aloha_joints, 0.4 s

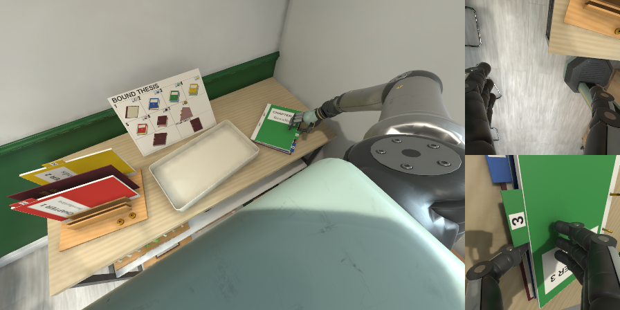R joints 62 72 -122 53 -3 41 68, 468 -651 818, 42 31 -85, 70 49 52, 34, tips 0 -28 144, 23 23 147, 0 23 147, -23 23 147. L joints 138 11 120 106 39 35 -121, 389 578 1133, 0 0 -100, 0 -100 0, 126, tips 0 76 145, 23 -74 147, 0 -74 147, -23 -74 147. Torso joints 840. Base. Head -32 58. Camera 113 -38 1551, 45 -27 -85, -52 -85 0
[2.404, 0.194, 2.092, 1.853, 0.674, 0.605, -2.111, 1.00, 0.000, 0.076, 0.145, 0.023, -0.074, 0.147, 0.000, -0.074, 0.147, -0.023, -0.074, 0.147, 1.090, 1.260, -2.127, 0.916, -0.052, 0.707, 1.181, 0.27, 0.000, -0.028, 0.144, 0.023, 0.023, 0.147, 0.000, 0.023, 0.147, -0.023, 0.023, 0.147, 0.840, 0.000, 0.000, 0.000, -0.551, 1.017]

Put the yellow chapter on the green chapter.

[2.403, 0.195, 2.093, 1.852, 0.674, 0.605, -2.110, 1.00, 0.000, 0.076, 0.145, 0.023, -0.074, 0.147, 0.000, -0.074, 0.147, -0.023, -0.074, 0.147, 1.294, 1.310, -2.232, 1.011, -0.289, 0.631, 1.051, 0.24, 0.000, -0.025, 0.145, 0.023, 0.023, 0.147, 0.000, 0.023, 0.147, -0.023, 0.023, 0.147, 0.840, 0.000, 0.000, 0.000, -0.549, 1.017]
